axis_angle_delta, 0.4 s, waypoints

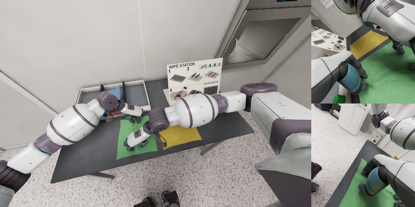R 383 28 20, -1 0 -100, 5 100 0, 33, tips 22 42 152, 30 96 154, 6 97 154. L 551 14 21, 2 0 -100, 6 100 0, 8, tips 21 -34 154, 30 -64 155, 6 -61 155. Base. Head -15 52. Camera 185 -18 643, 60 -16 -78, -26 -97 0

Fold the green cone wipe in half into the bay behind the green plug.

right position: 0.0 -0.7 -0.3; rotation: -0.98 0.18 0.04 0.5; gripper: 1.6; thumb: 0.1 1.1 -0.4; index: 0.0 -1.2 -0.2; middle: 0.0 -0.5 -0.1
left position: 0.0 -0.7 -0.3; rotation: -1.00 0.07 -0.03 0.5; gripper: 0.0; thumb: 0.1 -1.4 -0.1; index: 0.0 0.4 -0.1; middle: 0.0 0.0 0.0
base: 0.0 0.0 0.0
